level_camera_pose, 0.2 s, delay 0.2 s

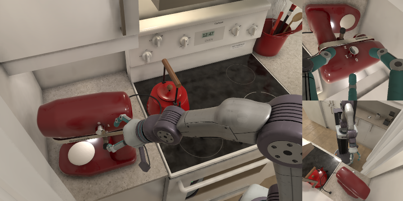R -89 612 363, -59 75 31, -78 -63 3, 63, tips 0 -39 123, 33 19 123, -33 19 123. Camera 958, 0 77 63, 100 0 0
R478653341441575531422437503063t500500500i500500500m500500500

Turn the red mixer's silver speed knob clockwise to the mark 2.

R475656341441575530421439495064
